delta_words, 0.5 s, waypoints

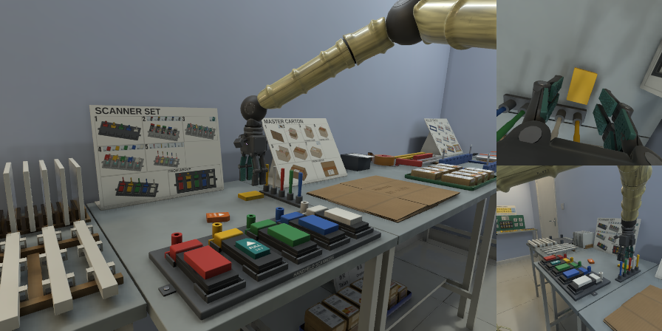R 19 227 961, 1 100 -1, -54 1 84, 65. Base. Camera 297, 0 19 98, 100 -2 0

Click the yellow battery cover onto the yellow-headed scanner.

R left 3 down 48 away 2 ccw 2 B500500500
